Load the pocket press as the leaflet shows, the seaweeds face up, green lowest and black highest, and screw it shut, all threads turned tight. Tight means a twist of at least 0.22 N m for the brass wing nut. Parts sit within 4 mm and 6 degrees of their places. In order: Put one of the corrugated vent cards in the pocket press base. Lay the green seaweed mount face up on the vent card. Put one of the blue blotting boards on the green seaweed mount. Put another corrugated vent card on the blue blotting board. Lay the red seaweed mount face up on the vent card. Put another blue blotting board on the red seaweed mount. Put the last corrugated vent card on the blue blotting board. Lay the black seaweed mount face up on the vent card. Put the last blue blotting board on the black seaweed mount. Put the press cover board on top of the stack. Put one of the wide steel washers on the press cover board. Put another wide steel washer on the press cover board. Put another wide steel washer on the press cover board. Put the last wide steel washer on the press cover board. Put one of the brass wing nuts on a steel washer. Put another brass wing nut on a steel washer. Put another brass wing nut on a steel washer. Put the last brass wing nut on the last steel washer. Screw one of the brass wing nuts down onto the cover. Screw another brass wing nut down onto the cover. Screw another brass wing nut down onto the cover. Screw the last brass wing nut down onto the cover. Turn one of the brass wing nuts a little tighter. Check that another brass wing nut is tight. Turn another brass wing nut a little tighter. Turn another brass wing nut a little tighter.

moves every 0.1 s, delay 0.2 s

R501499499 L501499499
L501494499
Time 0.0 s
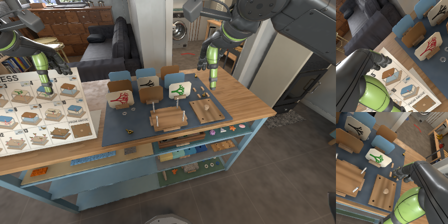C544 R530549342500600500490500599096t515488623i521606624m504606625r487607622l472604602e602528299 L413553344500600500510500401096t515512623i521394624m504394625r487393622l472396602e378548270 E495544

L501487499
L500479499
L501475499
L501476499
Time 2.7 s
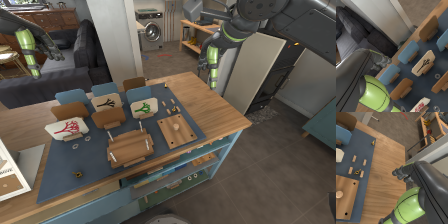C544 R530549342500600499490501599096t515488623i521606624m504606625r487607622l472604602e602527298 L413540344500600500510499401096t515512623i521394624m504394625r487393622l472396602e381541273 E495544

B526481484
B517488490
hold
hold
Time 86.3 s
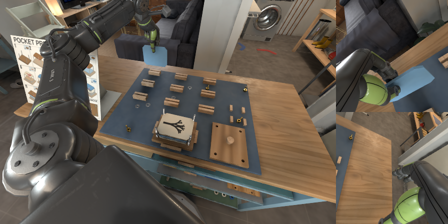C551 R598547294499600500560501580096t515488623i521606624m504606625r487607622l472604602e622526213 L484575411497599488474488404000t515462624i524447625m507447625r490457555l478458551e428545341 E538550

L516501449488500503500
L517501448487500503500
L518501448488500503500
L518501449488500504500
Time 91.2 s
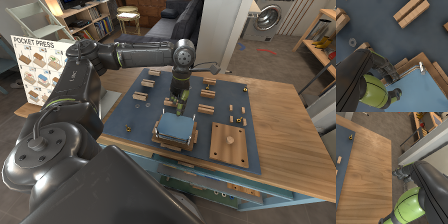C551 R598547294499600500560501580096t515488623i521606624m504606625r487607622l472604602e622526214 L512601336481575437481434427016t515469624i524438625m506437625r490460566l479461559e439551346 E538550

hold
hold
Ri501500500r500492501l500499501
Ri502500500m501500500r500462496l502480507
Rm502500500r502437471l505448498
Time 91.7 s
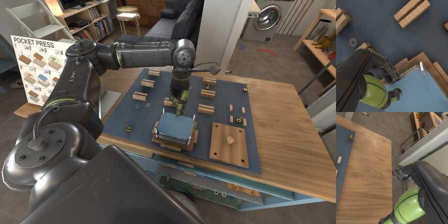C551 R598547294499600500560501580096t515488623i521606624m504606625r487605622l472604602e622526214 L512601336481576438481435426016t515469624i524438625m506437625r490460566l479461560e439551346 E538550

Ri502500500m502500500r502446450l507437471
Rr502473451l505458452
Rr501495472
Rl500500482
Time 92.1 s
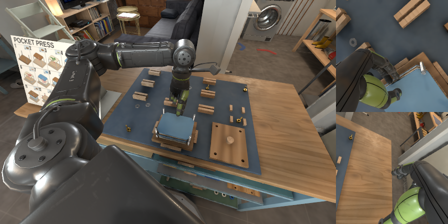C551 R598547294499600500560501580096t515488623i524605624m506606625r489540576l479538579e622526214 L512601336481576438481435426016t515469624i524438625m506437625r490460566l479461560e439551346 E538550

hold
R496501500t500511501i500485501m500488500r500500499l501500498 L500494499t500502500i500498500m501498500
R489503503t500512501 L500486499
R481513506500499499500t500513501i500487500m500488500 L495480502502501499500
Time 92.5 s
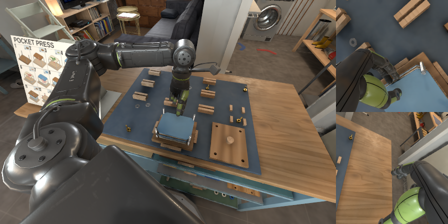C551 R598547294499600500561500580096t515488623i524605625m506606625r490540567l478538561e622526214 L512601336481576438481435426016t515469624i524438625m506437625r490460566l479461560e439551346 E538550

R474526509t500512500i500490500m500488500 L487478505506503498500
R471536510500499500500t500513500i500488500m500488500 L477479510510505496500
R470540511500499500500t500512500i500488500m500488500 L467480516513507494500
R469540511t500511500i500494500m500488500 L460482519514508494500
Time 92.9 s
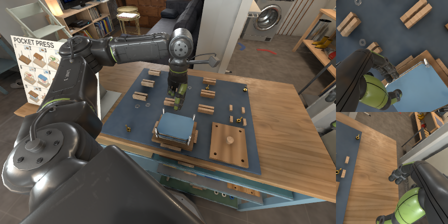C551 R589555298500600500560500580067t515505624i524586626m506589625r490540567l479539560e621526218 L508593338481580443477440423020t515470624i524436625m507436625r490460566l479461560e437549345 E538550

R469540511t500504500i500495500m500495500e494511527 L457482520514508494500
R470541511501499500500t500502500m500495500e492512528 L458483520514508493500
R471541511t500503500 L459483520514508493500
R471540511500499500500t500502500i500498500 L459484519514507493500
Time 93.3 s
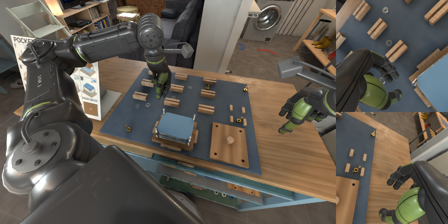C551 R577573303500600500559500581046t515516624i524576626m506577625r490540567l479539560e619531230 L491585347483591463464459416020t515471624i524436625m507435625r490460566l479461560e419547336 E538550

R471540511500499500500t501512498i499493499m500494498r500501498l500501498 L460484519514507492500
R474538510t500504499i500498499m500497499r500500499l500500499 L461484518514508492500
R479534507501499500500t499500500i500502500m500501500 L462485517513508492500
R487529504t499495501r500500501l500500501e491514515 L468487514511506493500e477511463
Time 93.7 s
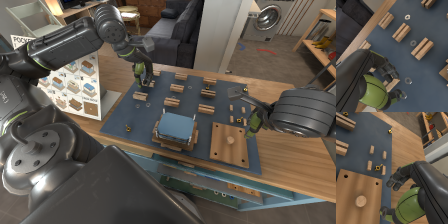C551 R564590308500600500558500582034t516522624i523571625m506572624r490540565l479539559e615539243 L474579357492598484451482415020t515471624i524436625m507435625r490460566l479461560e400549320 E538550

R495524501t500497501 L476490511508504495500
R499516500 L487493506505503497500
R501507499 L495497502
hold
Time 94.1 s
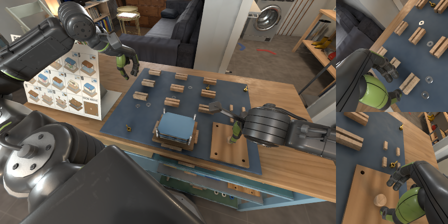C551 R559602310500600500557500582040t515519624i524574625m506575625r490540566l479539560e612545250 L462575363500600499443499418020t515471624i524436625m507435625r490460566l479461560e390553305 E538550

R501499499
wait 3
R501498499 L501499499
hold
hold
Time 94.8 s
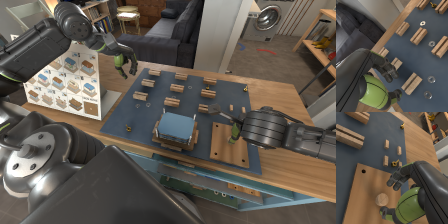C551 R559603309500600500557500582040t515519625i524574625m506575625r490540566l479539560e611547250 L461574364500600500443500418020t515471624i524436625m507435625r490460566l479461560e389553303 E538550

hold
R500508498
R500516498t500506500i500495500m500496500
R501519499
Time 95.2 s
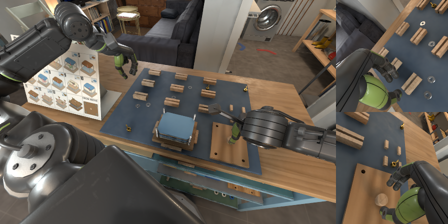C551 R559603310500600500557500582040t515519625i524574625m506575625r490540566l479539560e611547250 L461575364500600500443500418020t515471624i524436625m507435625r490460566l479461560e389553303 E538550

R501516500500500500500t500506500i500495500m500495500
R500510499t500505500i500495500m500496500
Rt500504500i500495500m500496500
Rt500505500i500495500m500496500
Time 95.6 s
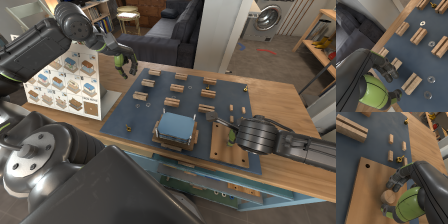C551 R559611309500600500557500582028t515526625i524569625m506569625r490540566l479539560e611552250 L461575364500600500443500418020t515471624i524436625m507435625r490460566l479461560e389553303 E538550

Rt500505500i500495500m500496500
R501499499t499500500i500497500m500496500
Ri500500499m500495500
Rt500502499i500498499m501500500
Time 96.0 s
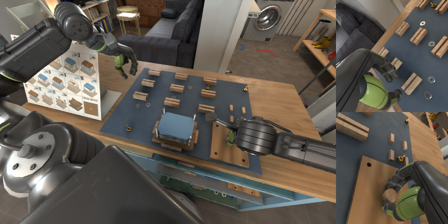C551 R559611309500600500557500582021t515529625i524564626m506565625r490540566l479539560e611552250 L461575364500600500443500418020t515471624i524436625m507435625r490460566l479461560e389553303 E538550

Rt501513497i499494499m500497499r500500499l500500499
Rt502522493i498490498m500494497r500500497l501500497
Rm499493497
Rt502518494i498489496m500492496r500500497
Rr500500497l501500497
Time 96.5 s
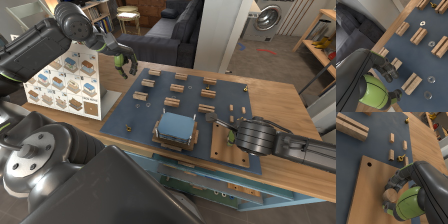C551 R559611309500600500557500582017t515531624i524564626m506564625r490540564l479539558e611552250 L461575364500600500443500418020t515471624i524436625m507435625r490460566l479461560e389553303 E538550

Ri499489497
Rr500500497
R500497499r500500497l500500498
R500489499
R500479499i498490497m499492497r500501497l500501498e500484500
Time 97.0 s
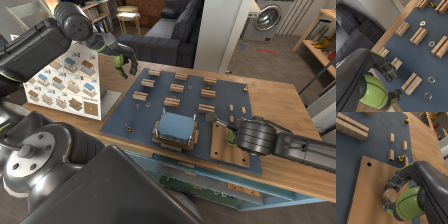C551 R559611309500600500557500582017t515531624i524563626m507564625r490540561l479539555e611552250 L461575364500600500443500418020t515471624i524436625m507435625r490460566l479461560e389553303 E538550

R500466499
R500456500500499500500t503519494m499491497l500501499
R498452501500497500500t503522493i498488496m500490496r499501499l500501499
R494455503500493500500t503524491i498487495m500489495
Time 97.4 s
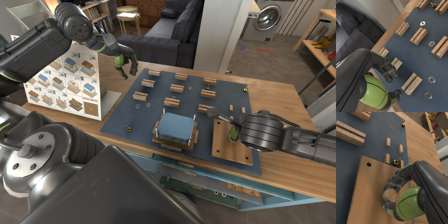C551 R559601309500600500557500582017t515531624i524563626m506563625r490541557l479540552e611544249 L461575364500600500443500418020t515471624i524436625m507435625r490460566l479461560e389553303 E538550

R489468506500488500500t503525490i498486495r500501499l500501499
R485482509500483500500r500502499
R483493510500481500500e496498504
R483497511500481500500e497500504
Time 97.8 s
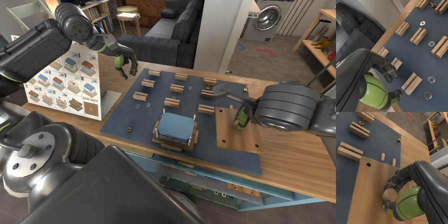C551 R557586311500600500548500588016t515532624i525563625m506563625r490541557l478541551e611538249 L461575364500600500443500418020t515471624i524436625m507435625r490460566l479461560e389553303 E538550

R483499511500481500500e497503505
R483499510500481500500e497503505 L501498499
R483500510500481500500e496503506
R484500510500481501500t504524491
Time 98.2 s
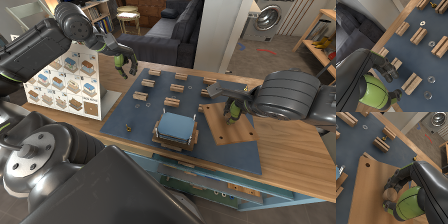C551 R549584316501600500522500598016t515532624i525563625m506563625r490543556l478542551e609538251 L461575364500600500443500418020t515471624i524436625m507435625r490460566l479461560e389553303 E538550

R484500510500481501500
R483500510500480500500
R483499510500481500500
R483499510500481500500
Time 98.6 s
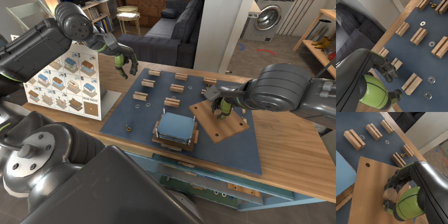C551 R542585321500600499493501600016t515532624i525563625m506563625r490543556l478542551e608540253 L461575364500600500443500418020t515471624i524436625m507435625r490460566l479461560e389553303 E538550

R483499510500481500500
R484500510500481501500
R483500510500481501500
R483499510501481500500
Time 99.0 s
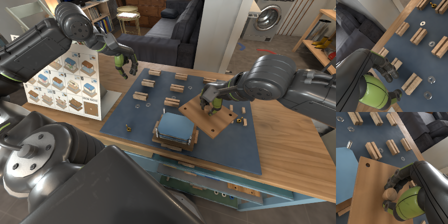C551 R534585325501600499466501594016t515532624i525563625m506563625r490543556l478542551e604543257 L461575364500600500443500418020t515471624i524436625m507435625r490460566l479461560e389553303 E538550

R483499510501481500500
R484500510500481500500
R484499509500481500500
R484499509500481500500t505524491i496485495e481504514
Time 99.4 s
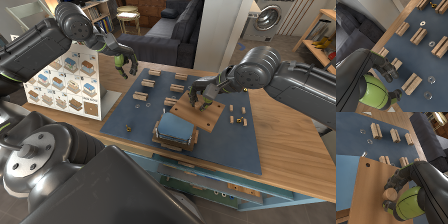C551 R527586330500600500441500580016t515532624i525563625m506563625r490543556l478542551e599546262 L461575364500600500443500418020t515471624i524436625m507435625r490460566l479461560e389553303 E538550

R486500508501484500500e483503512 Le500501499
R489499506501488501500e486499510
R494497502501493501500
R500500499500498500500
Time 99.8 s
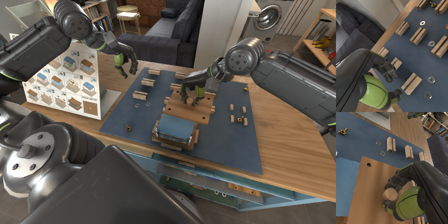C551 R520586335500600500420500560016t516532624i524563626m506562624r490543556l478542551e591548269 L462575364500600500443500418020t515471624i524436625m507435625r490460566l479461560e390553303 E538550

R501499498
hold
R499498498
R495499491499499500500
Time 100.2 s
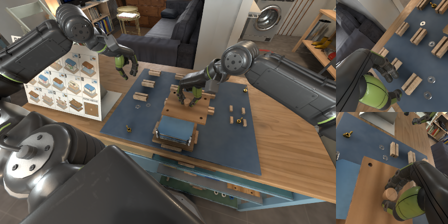C551 R519587336500600500418500557016t516532624i523563626m506562624r490543556l478542551e591549269 L462575364500600500443500418020t515471624i524436625m507435625r490460566l479461560e389554303 E538550

R490499483498498501500
R486500477498498502500
R484501475498498502500
R485502476497498502500t502524491i498485495
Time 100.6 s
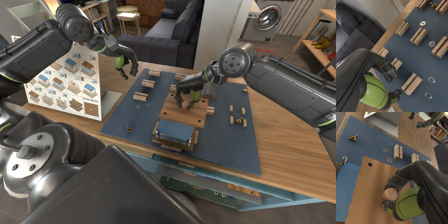C551 R515587330499600498417500555016t516532624i523563626m506562624r490543556l478542551e592549268 L462575364500600500443500418020t515471624i524436625m507435625r490460566l479461560e389554303 E538550

R488503480497499502500e501500499
R493505488
R497508494
R499506498500499500500
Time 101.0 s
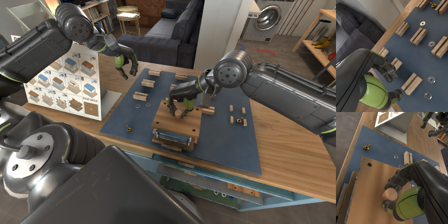C551 R510588322496600494416500554016t516532624i524563626m506562624r490543556l478542551e592549268 L462575364500600500443500418020t515471624i524436625m507435625r490460566l479461560e390553303 E538550

R501505499
R501502500
R501500500
R500500499
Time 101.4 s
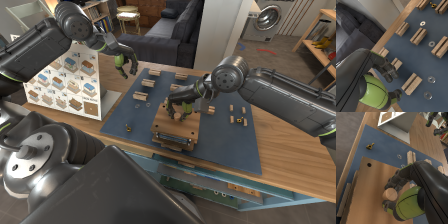C551 R509591322496600494415500553016t516532624i524563626m506562624r490543556l478542551e592551268 L462574364500600500443500418020t515471624i524436625m507435625r490460566l479461560e390554303 E538550

R499500499
R499500498
R500501497
R502500497
R503499498
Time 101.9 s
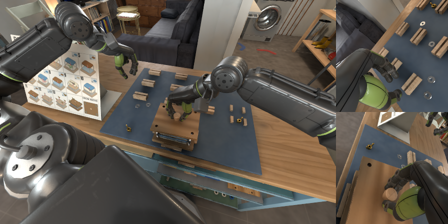C551 R509591322496600494415500553016t516532624i524563626m506562624r490543556l478542551e592551268 L462574364500600500443500418020t515471624i524436625m507435625r490460566l479461560e390554303 E538550

R501500499
R500501500
hold
hold
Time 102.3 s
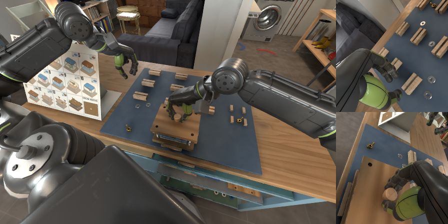C551 R510592321496600494415500553016t516532624i524563626m506562624r490543556l478542551e593552268 L462574364500600500443500418020t515471624i524436625m507435625r490460566l479461560e390554303 E538550

hold
R500504499
R500509499t501524491
R500510499
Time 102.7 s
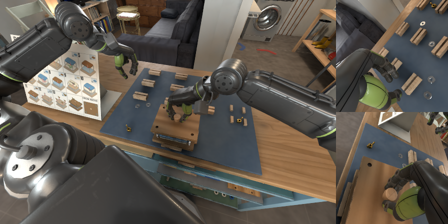C551 R509593322497600494415500553016t516532624i524563626m506562624r490543556l478542551e593552268 L462575364500600500443500418020t515471624i524436625m507435625r490460566l479461560e390553303 E538550

R501509499t501518494i498489496m500493497
R501506499t500506498i499496499m500498499
Rt500499500i500501500m500501500
Rt500497500i500503500m500503500
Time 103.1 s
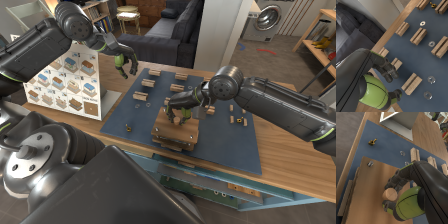C551 R509598322497600494415500553016t516532624i524564625m506562624r490543556l478542551e593555268 L462574364500600500443500418020t515471624i524436625m507435625r490460566l479461560e390554303 E538550

Rt500496500i500505500m500505500
Rt500490500i500509500m500511500r500498504l500498504
Rr500499504l500499503
Rt500495500i500504500m500504501r500498507l501498506
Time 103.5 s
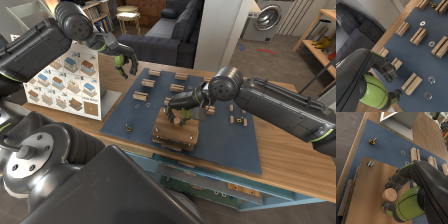C551 R509597322496600494415500553024t516528624i524568626m506566625r490543556l478542551e593555268 L462575364500600500443500418020t515471624i524436625m507435625r490460566l479461560e390553303 E538550

Ri499500500
Rr500500503l500500503
Rr500500502l500500502
Rr500500502l500500502
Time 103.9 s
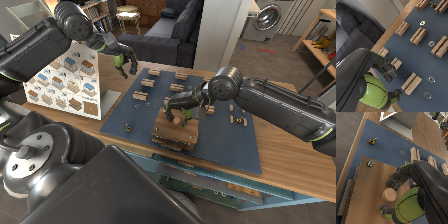C551 R509597322496600494415500553037t516521624i524573626m506573625r490541563l479539557e593555268 L462575364500600500443500418020t515471624i524436625m507435625r490460566l479461560e390554303 E538550

hold
Rm501500500r500500502
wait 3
Lt500501501i500498501m500501500
Lt500510502i499488503m499507496
Lt500524502i496473502m498520476
Lt500535499i493466498m499521459
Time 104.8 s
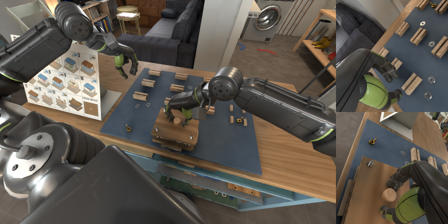C551 R509597322496600494415500553036t516521624i523573626m507572625r490541566l478539559e593555268 L462575364500600500443500418020t515471624i524435625m507436625r490460566l479461560e390554303 E538550

Rm499500500 Lt500532497i493471496m500512459
Lm501502477
Li497494498m501500492
Lm501499495
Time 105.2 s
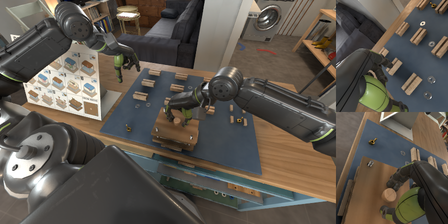C551 R509597322496600494415500553036t516521624i523573626m507572625r490541566l478539559e593555268 L462574364500600500443500418059t515503625i518401626m505458586r490460566l479461560e390554303 E538550

hold
Lm500499497
Rm500501500
L502498501
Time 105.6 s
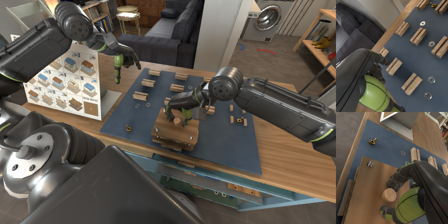C551 R509597322496600494415500553036t516521624i523573626m506572625r490541566l478539559e593555268 L462574364500600500443500418071t515512623i515395624m506456574r490460566l479461560e390554303 E538550

L504497505500499500500
L508495511501498501500
L512493516501497501500
Rm501500500 L517491521501497501500
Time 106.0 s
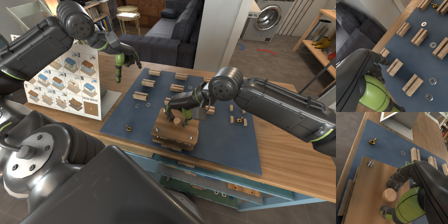C551 R509597322497600494415500553037t516521624i523573626m506573625r490541566l478539559e593555268 L462574365500600500443500418072t515512623i515395624m506456574r490460566l479461560e390553305 E538550

L522489524501496501500
L528488526502495501500
L533488528502494501500
L538488528502494501500
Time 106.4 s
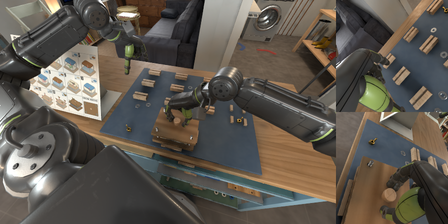C551 R509597322497600494415500553036t516521624i523573626m507572625r490541566l478539559e593555268 L470570375499600501448500415072t515512623i515395624m506456574r490460566l479461560e397550315 E538550

L542489526502494500500
L546489523502493500500
Rm499500500 L549490520502493499500
L551492516501493499500e549497527
